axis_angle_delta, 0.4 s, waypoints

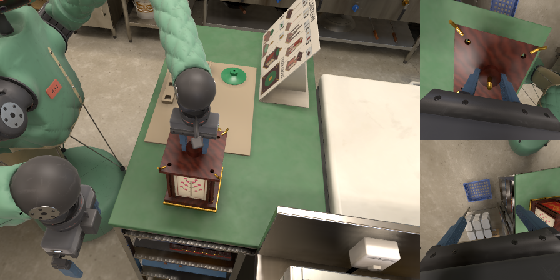R 492 -627 276, 0 0 -100, 0 100 0, 110. L 672 -337 206, 0 0 -100, -100 8 0, 43. Base. Camera 718 -836 896, -1 61 -80, 100 7 4

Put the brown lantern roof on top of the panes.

right position: 0.0 0.0 0.0
left position: -0.1 0.0 -1.0; gripper: 3.4
base: 0.0 0.0 0.0
